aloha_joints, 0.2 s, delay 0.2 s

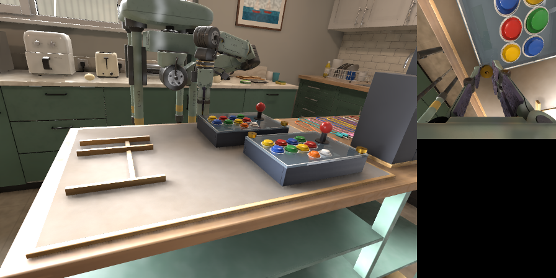R joints -89 103 59 143 58 97 -133, 467 54 90, 0 1 -100, 96 -30 0, 22. Torso joints 607. Base. Camera 1232 -251 305, -85 38 -38, 38 92 8
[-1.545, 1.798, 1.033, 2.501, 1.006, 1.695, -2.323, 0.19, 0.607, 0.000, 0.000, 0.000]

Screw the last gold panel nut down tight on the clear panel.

[-1.532, 1.775, 1.036, 2.502, 1.017, 1.710, -1.385, 0.11, 0.607, 0.000, 0.000, 0.000]
